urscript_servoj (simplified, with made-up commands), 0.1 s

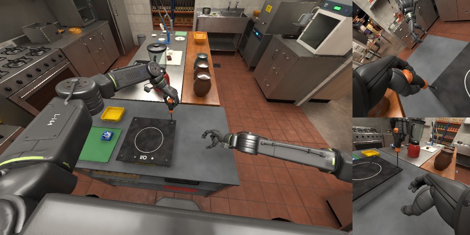R joints 66 63 -104 122 28 -24 87, 418 -117 173, -13 51 -85, 97 25 1, 44, tips 12 11 104, 20 67 105, 5 68 105, -8 34 55, -18 33 50. L joints 85 24 -98 58 127 -68 -78, 586 81 254, 0 1 -100, 19 98 1, 26, tips 13 -18 104, 19 -56 105, 5 -57 105, -9 -36 47, -18 -35 43. Torso joints 917. Base. Head 6 52. Camera 129 6 721, 62 6 -78, 10 -99 0
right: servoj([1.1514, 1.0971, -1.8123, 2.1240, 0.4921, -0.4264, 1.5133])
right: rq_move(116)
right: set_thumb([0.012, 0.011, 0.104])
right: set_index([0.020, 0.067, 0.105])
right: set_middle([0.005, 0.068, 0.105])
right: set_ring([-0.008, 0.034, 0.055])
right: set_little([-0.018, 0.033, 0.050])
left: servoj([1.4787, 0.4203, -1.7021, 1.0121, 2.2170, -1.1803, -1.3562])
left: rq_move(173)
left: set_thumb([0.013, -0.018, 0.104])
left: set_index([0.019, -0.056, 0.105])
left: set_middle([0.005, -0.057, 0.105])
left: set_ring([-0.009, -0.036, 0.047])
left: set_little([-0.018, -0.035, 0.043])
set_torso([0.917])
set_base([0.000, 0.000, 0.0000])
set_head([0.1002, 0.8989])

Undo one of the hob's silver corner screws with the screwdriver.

right: servoj([1.1549, 1.0958, -1.8146, 2.1216, 0.4960, -0.4253, 1.5117])
right: rq_move(115)
right: set_index([0.020, 0.068, 0.105])
right: set_middle([0.005, 0.067, 0.105])
left: servoj([1.5812, 0.5645, -1.8780, 1.3572, 2.0624, -0.7466, -0.7193])
left: rq_move(219)
left: set_thumb([0.015, -0.038, 0.099])
left: set_index([0.018, -0.046, 0.102])
left: set_middle([0.005, -0.048, 0.102])
left: set_ring([-0.009, -0.035, 0.047])
set_base([0.000, 0.000, 0.0001])
